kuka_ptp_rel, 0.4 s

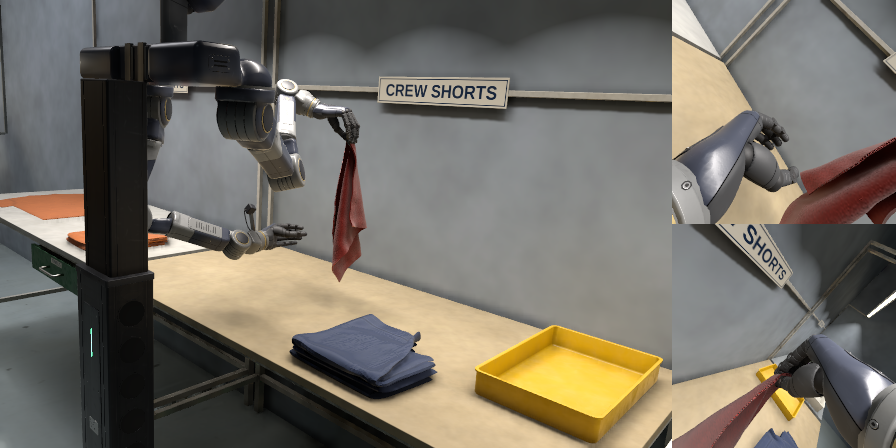R joints -29 64 -17 68 -61 -115 55, 579 -75 518, 29 -42 -86, 50 -71 50, 0, tips 14 41 125, 22 54 127, 3 52 126, -13 47 122, -28 48 109. L joints 44 -17 -59 78 36 30 43, 510 52 221, 84 -54 -1, -54 -84 0, 42, tips 15 -18 124, 21 -75 125, 4 -75 125, -12 -76 122, -28 -77 109. Torso joints 780. Base. Camera -688 -1223 612, 71 67 -20, 69 -72 6

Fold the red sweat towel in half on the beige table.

; hold
